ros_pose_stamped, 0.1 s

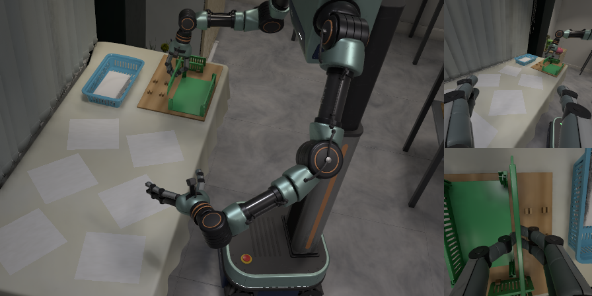R 465 -371 855, 16 10 -98, 95 -30 13, 0, tips 0 -7 144, 12 6 146, -12 6 146. L 490 381 1027, 38 -89 -23, -92 -40 1, 126, tips 0 75 145, 12 -74 147, -12 -74 147. Base. Camera 559 1332 2064, -14 -72 -68, -99 9 11
right_pose: {position: {x: 0.4652, y: -0.3708, z: 0.8551}, orientation: {x: 0.799, y: 0.594, z: 0.096, w: 0.010}}
right_gripper: {position: 0.0000}
right_thumb: {thumb_x: 0.0000, thumb_y: -0.0066, thumb_z: 0.1440}
right_index: {index_x: 0.0115, index_y: 0.0057, index_z: 0.1463}
right_middle: {middle_x: -0.0115, middle_y: 0.0061, middle_z: 0.1458}
left_pose: {position: {x: 0.4905, y: 0.3810, z: 1.0268}, orientation: {x: 0.658, y: -0.429, z: 0.516, w: 0.342}}
left_gripper: {position: 0.1261}
left_thumb: {thumb_x: 0.0000, thumb_y: 0.0752, thumb_z: 0.1454}
left_index: {index_x: 0.0115, index_y: -0.0741, index_z: 0.1465}
left_middle: {middle_x: -0.0115, middle_y: -0.0741, middle_z: 0.1465}
base: {forward: 0.0000, left: 0.0000, turn_left: 0.000}

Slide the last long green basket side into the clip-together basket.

right_pose: {position: {x: 0.4560, y: -0.3682, z: 0.8541}, orientation: {x: 0.802, y: 0.590, z: 0.091, w: 0.011}}
right_thumb: {thumb_x: 0.0000, thumb_y: 0.0258, thumb_z: 0.1208}
right_index: {index_x: 0.0115, index_y: -0.0225, index_z: 0.1300}
right_middle: {middle_x: -0.0115, middle_y: -0.0191, middle_z: 0.1310}
left_pose: {position: {x: 0.4903, y: 0.3810, z: 1.0270}, orientation: {x: 0.657, y: -0.430, z: 0.516, w: 0.342}}
base: {forward: 0.0000, left: -0.0001, turn_left: 0.000}
